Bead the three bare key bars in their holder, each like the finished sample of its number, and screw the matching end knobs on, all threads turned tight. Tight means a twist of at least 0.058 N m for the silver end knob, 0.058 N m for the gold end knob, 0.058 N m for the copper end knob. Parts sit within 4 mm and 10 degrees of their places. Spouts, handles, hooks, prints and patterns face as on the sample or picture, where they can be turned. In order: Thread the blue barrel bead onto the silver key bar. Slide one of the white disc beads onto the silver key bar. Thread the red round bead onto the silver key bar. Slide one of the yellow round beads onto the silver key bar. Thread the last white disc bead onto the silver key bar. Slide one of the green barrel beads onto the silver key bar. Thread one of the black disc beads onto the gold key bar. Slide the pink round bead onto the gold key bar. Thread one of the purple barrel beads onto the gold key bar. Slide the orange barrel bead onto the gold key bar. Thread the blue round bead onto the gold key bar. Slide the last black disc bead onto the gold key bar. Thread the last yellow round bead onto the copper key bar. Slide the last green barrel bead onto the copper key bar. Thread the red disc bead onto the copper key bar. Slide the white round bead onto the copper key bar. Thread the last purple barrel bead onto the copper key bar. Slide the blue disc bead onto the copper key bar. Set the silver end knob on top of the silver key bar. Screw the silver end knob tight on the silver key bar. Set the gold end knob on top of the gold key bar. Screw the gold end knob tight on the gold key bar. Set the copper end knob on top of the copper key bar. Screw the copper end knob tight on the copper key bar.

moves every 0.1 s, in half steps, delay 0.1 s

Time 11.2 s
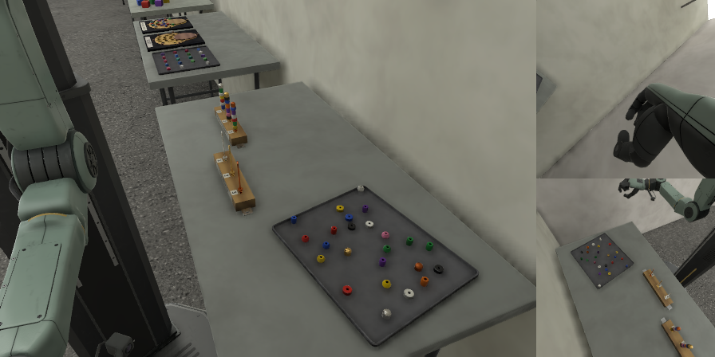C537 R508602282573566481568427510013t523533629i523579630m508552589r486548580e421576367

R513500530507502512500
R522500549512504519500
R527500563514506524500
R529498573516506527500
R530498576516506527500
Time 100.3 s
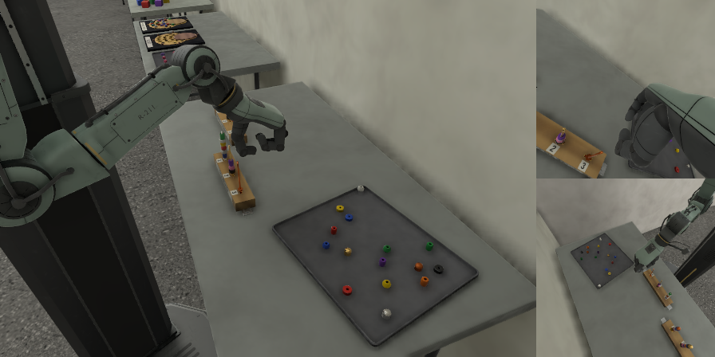C537 R500612424499600500594501535008t522537628i523576630m508552589r487548580e410575355

R580510429
R582510429498502498500
R582512429
R582516429
R582516428
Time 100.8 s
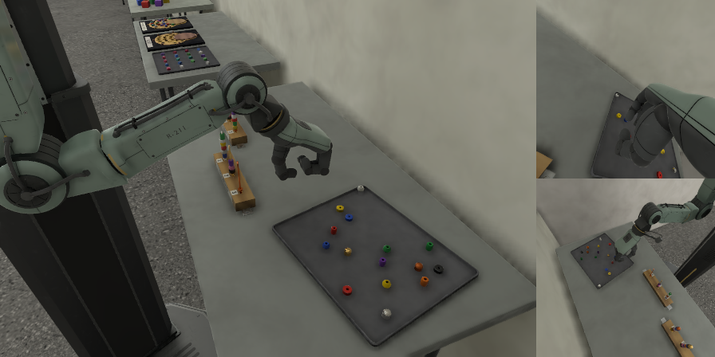C537 R519614407499600501594500534008t522537628i523576630m508552589r487548580e415576363

R582518428
R582520429
R582520429
R582522429498502500500
R579526431
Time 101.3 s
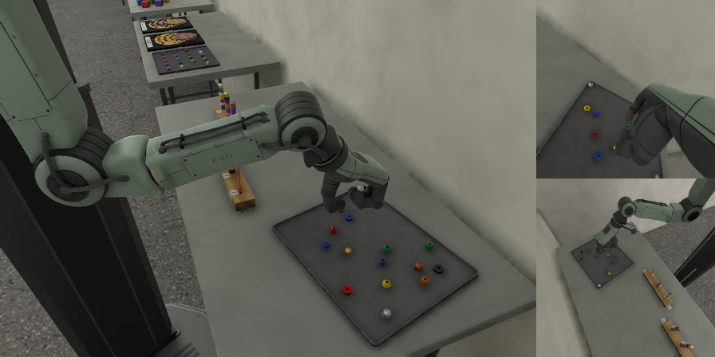C537 R542620387499600501594500534008t522537628i523576630m508552589r487548580e433576365

R577528431
R577532431
R575538435500502498500
R567544443
R554546454
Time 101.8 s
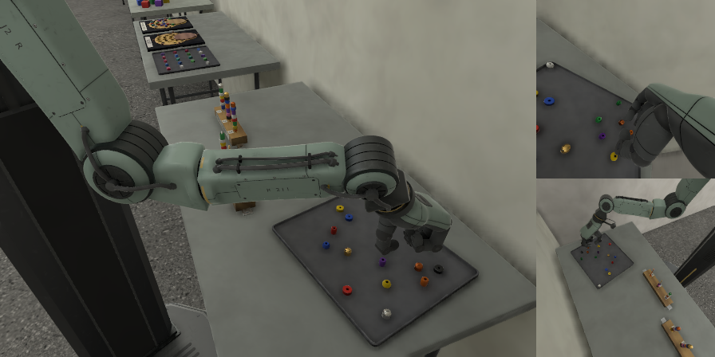C537 R566629366499600501594501533008t522537628i523576630m508552589r487548580e454571361

R533542471
R516534488
R504518499
hold
R500502502
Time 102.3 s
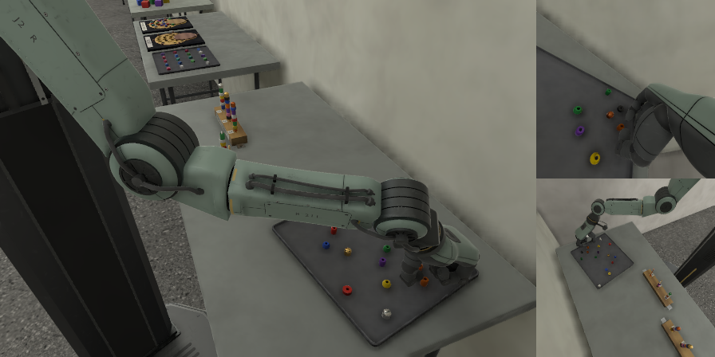C537 R574638358499600501594500533008t522537628i523576630m508552589r487548580e464567358

hold
hold
R504508503
R506516503t500501500i500498500
R506522503t500504500i500495500
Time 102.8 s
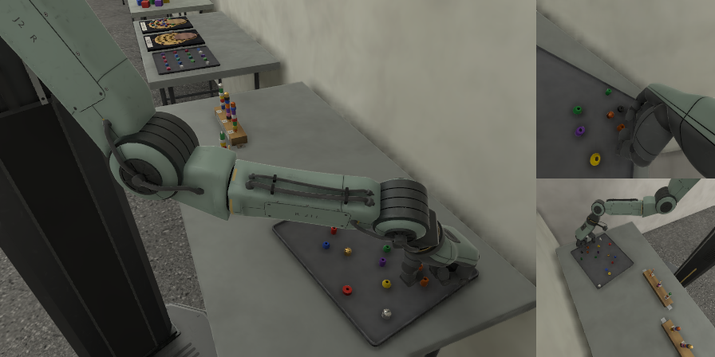C537 R575639358500600500594500533008t522537628i523576630m508552589r487548580e464567358

R502522500
R500518500i500495500
R500510500i500495500
R500504500t500502500i500495500
Rt500498500i500499499
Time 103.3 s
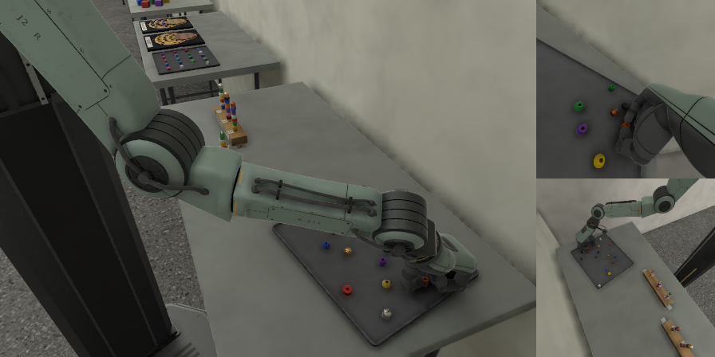C537 R575644359500600500594500533001t522541628i524570631m508552589r487548580e466566357

Rt501501499i501499498m500500499r500500499
Rt501502498i501498498m500500496r500500496
Ri500498499
Rt500503499i500497499m500500496r500500496
R500496500m500500496r500500497
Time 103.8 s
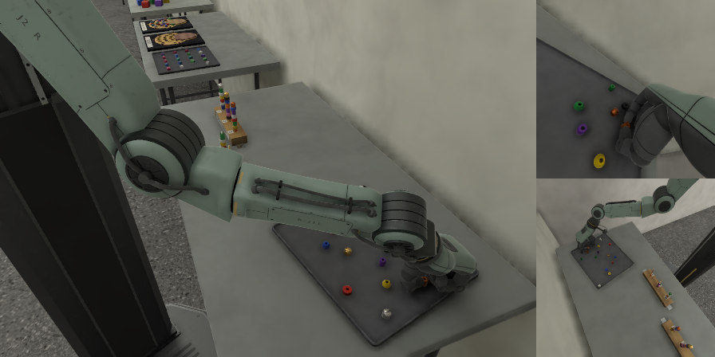C537 R575645359500600500594500533001t522541627i525568630m508552586r487549576e466566357

R500484500m500500496r500500497
R498466502m500500496r500500497
R486448514m500500497r500501497
R470438526m500501497
R449440541
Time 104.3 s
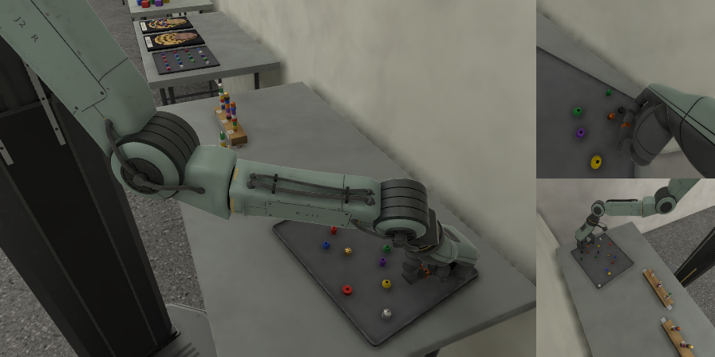C537 R574638360500600500595500533000t522541628i525568630m508552580r487549571e463567358

R437444555r499501498
R428454562
R426460564
R425468565500498502500
R423472567
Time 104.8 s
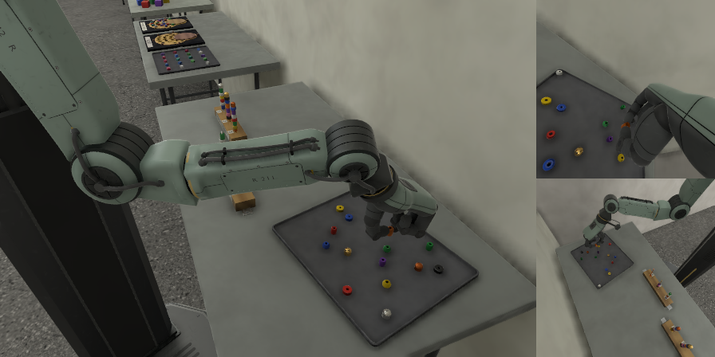C537 R557623374501600500595499533001t522541628i525568630m508553578r486550569e444574364

R421474569
R421476569
R421480569
R421482569
R421484569
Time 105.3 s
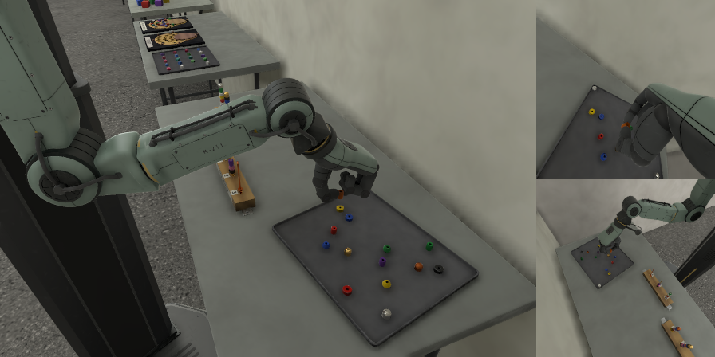C537 R536616392501600499594500533001t522541628i525568630m508553578r486550569e426576366

R421484569
R421486569
R421490567
R421492569502498502500
R421492569
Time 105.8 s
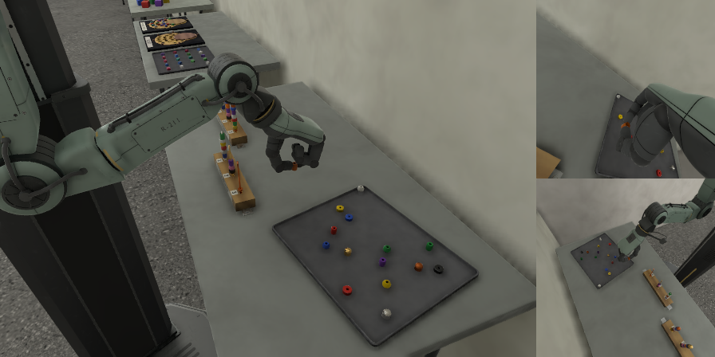C537 R514612411500600499594500533001t522541628i525568630m508553578r486550569e412576360

R423494567
R423498565502498500500
R425500565
R428502564
R432508558
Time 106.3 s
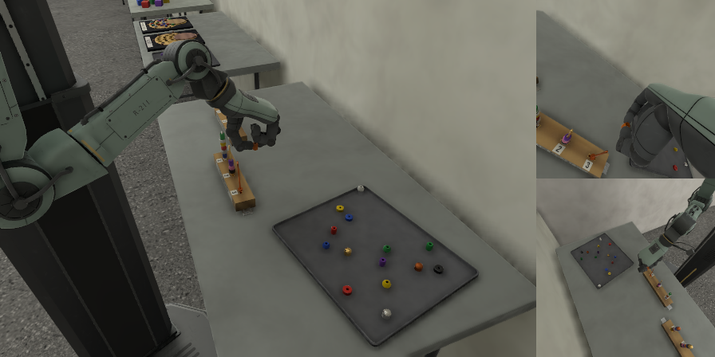C537 R493610429501600500594499534001t522541628i525568630m508553578r486550569e411575352

R437514555
R453518541
R472522526500498502500
R486518514
hold
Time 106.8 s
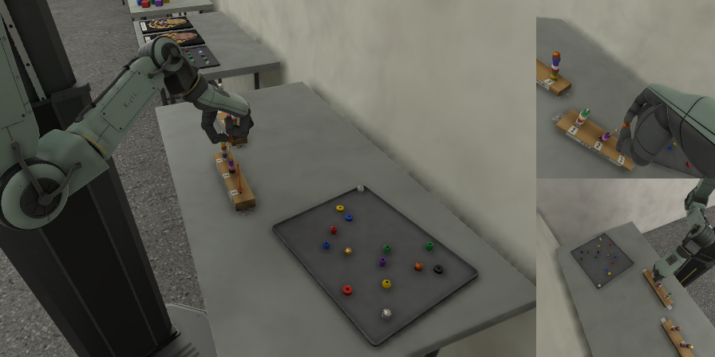C537 R479613441501600500594499534001t522541628i525568630m508553578r486550569e415575351

hold
R500508500
R500516500
R500520500
R500520500
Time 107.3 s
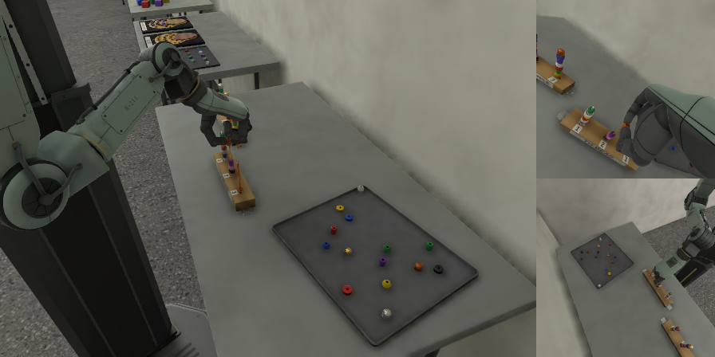C537 R478617443500600500594500535001t522541628i525568630m508553578r486550569e415575351

R500524500
R498530500
R500530500
R500528498i500498500
R500522500t500501500i500499500
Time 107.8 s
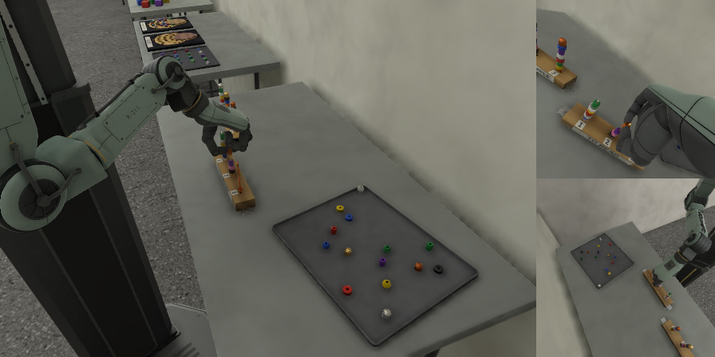C537 R478624443500600500594500535001t522541628i525568630m508553578r486550569e415575351

R500516500t500499500i500501500
hold
Rt500499500
Rt500499500i500501500
Rt500496500i499504500
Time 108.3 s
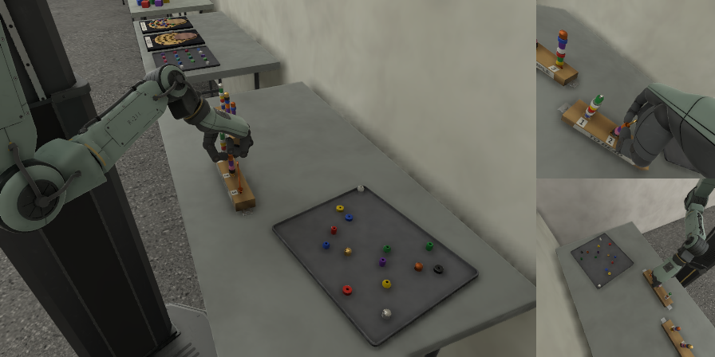C537 R478627443500600500594500535003t522540628i524569630m508553578r486550569e415575350

Rt500494500i499507499m500499503r500499503
Rt500496501i499506500m500500507r500499506
Rt500499501m500499508r501498507
R500498500i500502501m499500507r501499507
R500492500m499500505
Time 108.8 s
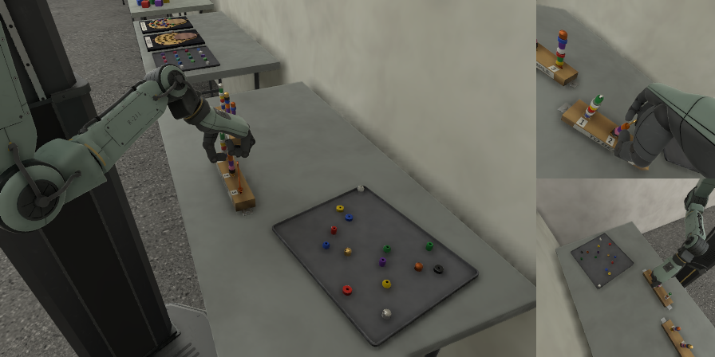C537 R478627443500600500594500535011t522535629i523576630m508552584r486549574e415575350

R500478500r500500503
R500462498
R505442493
R515430484
R534450463500496500500
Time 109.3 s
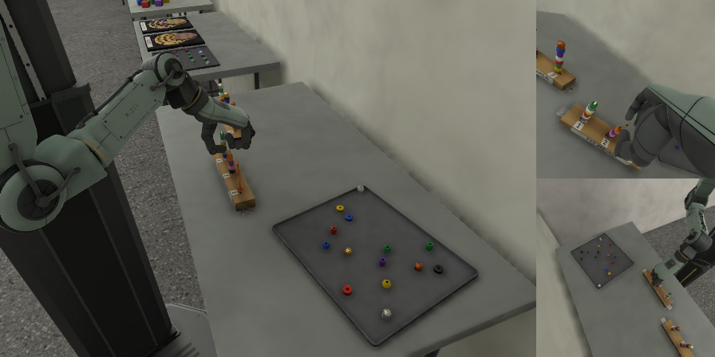C537 R478619442500600500594500535011t522535629i524578631m507552589r487548579e415575350

R551478443500494500500
R559496434500494500500
R557504434500494500500
R554508435
R556512436498496498500
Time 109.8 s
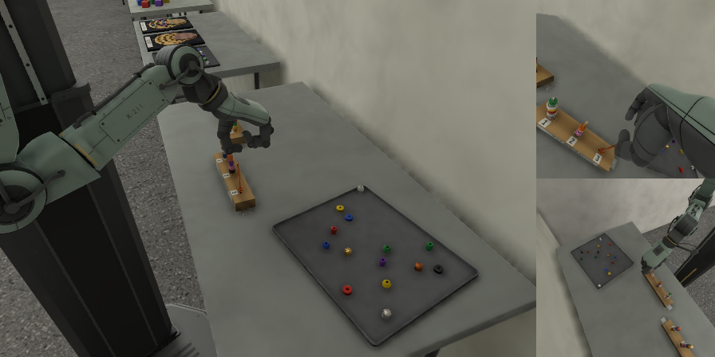C537 R491613427499600501592500540011t522535629i524578631m507552589r487548579e408574350

R558514436498494498500
R558518436500494500500
R559522434500496500500
R559524432498496498500
R561528428498494498500
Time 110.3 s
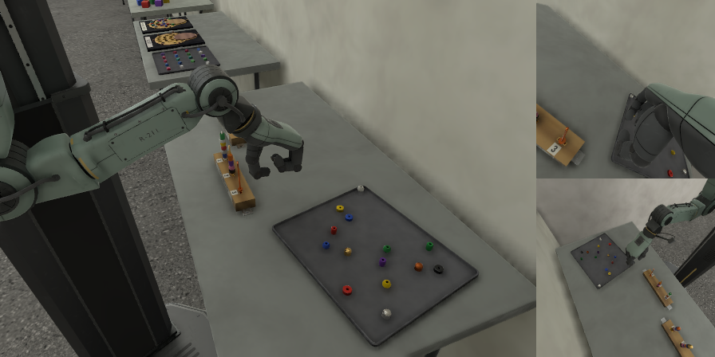C537 R507617410499600501590501544011t522535629i524578631m507552589r487548579e405575358

R564536425498494500500
R566542425498494500500
R563548429498494498500
R554554439498494498500
R539556453
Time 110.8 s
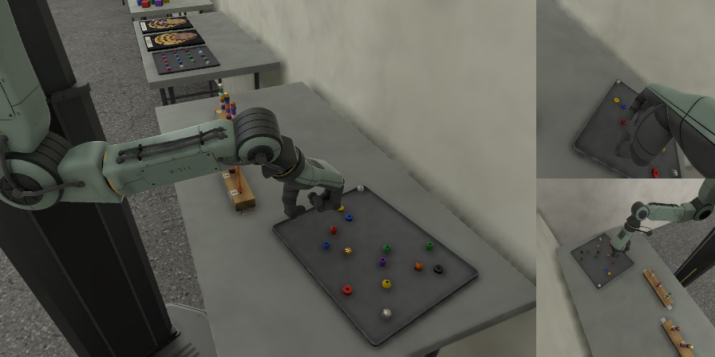C537 R525627389500600501587500549011t522535629i524578631m507552589r487548579e415576365

R525548471
R510536487
R503520496
hold
R498500502500498500500
